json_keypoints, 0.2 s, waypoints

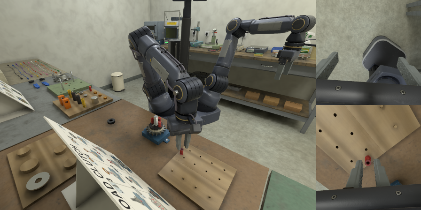R 506 -157 62, 0 0 -100, 9 -100 0, 20. L 272 420 221, 0 0 -100, 48 -88 0, 110. Base. Camera 893 -303 464, -86 13 -49, 15 99 -1
{"right": {"points": [506.3, -156.9, 182.2, 504.6, -137.5, 62.1, 508.2, -177.3, 62.3]}, "left": {"points": [271.7, 419.6, 341.2, 303.3, 363.0, 221.1, 240.8, 477.0, 221.3]}, "base": [0.0, 0.0, 0.000]}

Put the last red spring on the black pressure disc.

{"right": {"points": [506.3, -156.6, 167.6, 504.2, -133.8, 47.7, 508.3, -178.5, 47.5]}, "left": {"points": [271.6, 419.5, 341.2, 303.2, 363.0, 221.1, 240.7, 477.0, 221.3]}}
